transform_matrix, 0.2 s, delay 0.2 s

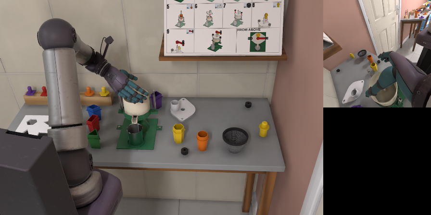R 533 -26 221, 46 -61 -64, -80 -61 1, 96, tips 16 -17 121, 21 110 122, 4 111 123, -13 111 119, -28 107 100. Base. Camera -479 -457 952, 75 26 -61, 29 -96 -5
matrix: 0.395 -0.795 0.460 0.533 -0.505 -0.606 -0.614 -0.026 0.767 0.010 -0.641 0.221; gripper: 0.096; thumb: 0.016 -0.017 0.121; index: 0.021 0.110 0.122; middle: 0.004 0.111 0.123; ring: -0.013 0.111 0.119; little: -0.028 0.107 0.100
base: 0.000 0.000 0.000

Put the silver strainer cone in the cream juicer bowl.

matrix: 0.724 -0.506 0.468 0.507 -0.424 -0.862 -0.276 -0.149 0.544 0.002 -0.839 0.223; thumb: 0.016 -0.016 0.121; middle: 0.004 0.110 0.124; ring: -0.013 0.111 0.120; little: -0.029 0.109 0.098
